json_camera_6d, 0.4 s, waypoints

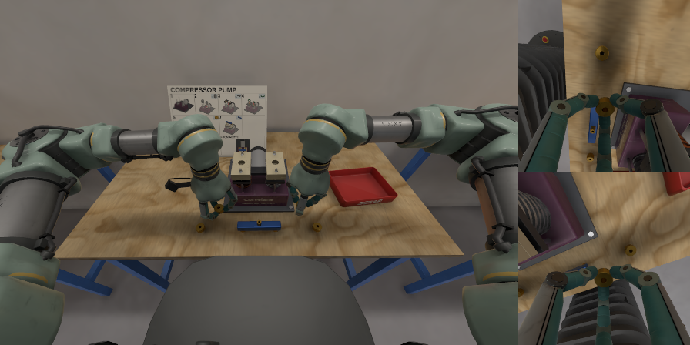R 120 88 489, 0 70 72, 61 57 -55, 22, tips 0 -19 146, 16 9 146, -17 9 146. L -117 104 498, 0 70 71, -61 -56 56, 21, tips 0 19 146, 14 -9 145, -19 -9 146. Base. Head 0 45. Camera 529, 0 -70 -71
{"right": {"position": [0.120, 0.088, 0.489], "rotation": [0.792, -0.437, 0.426, 0.610, 0.570, -0.550], "gripper": 0.022, "thumb": [0.000, -0.019, 0.146], "index": [0.016, 0.009, 0.146], "middle": [-0.017, 0.009, 0.146]}, "left": {"position": [-0.117, 0.104, 0.498], "rotation": [-0.791, 0.435, -0.431, -0.612, -0.563, 0.555], "gripper": 0.021, "thumb": [0.000, 0.019, 0.146], "index": [0.014, -0.009, 0.145], "middle": [-0.019, -0.009, 0.146]}, "base": [0.000, 0.000, 0.000], "head": [0.001, 0.787]}

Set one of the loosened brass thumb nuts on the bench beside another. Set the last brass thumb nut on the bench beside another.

{"right": {"position": [0.127, 0.167, 0.544], "rotation": [1.000, -0.014, 0.018, 0.022, 0.714, -0.699], "gripper": 0.007, "thumb": [0.000, -0.004, 0.139], "index": [-0.001, -0.002, 0.136], "middle": [0.001, -0.001, 0.136]}, "left": {"position": [-0.127, 0.168, 0.543], "rotation": [-1.000, 0.013, -0.016, -0.020, -0.711, 0.703], "gripper": 0.006, "thumb": [0.000, 0.005, 0.139], "index": [0.000, 0.000, 0.138], "middle": [0.002, 0.003, 0.134]}, "base": [0.000, 0.000, 0.000], "head": [0.003, 0.785]}
